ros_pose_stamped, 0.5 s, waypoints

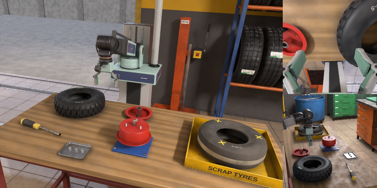R 604 23 168, 0 1 -100, 0 -100 -1, 96. Base. Camera 1614 427 586, -90 -19 -39, -23 97 5
pose: {position: {x: 0.6042, y: 0.0232, z: 0.1679}, orientation: {x: -1.000, y: 0.001, z: 0.000, w: 0.003}}
gripper: {position: 0.0960}
base: {forward: 0.0000, left: 0.0000, turn_left: 0.000}

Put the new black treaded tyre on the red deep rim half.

pose: {position: {x: 0.5884, y: -0.0360, z: 0.1304}, orientation: {x: -1.000, y: 0.001, z: 0.001, w: -0.001}}
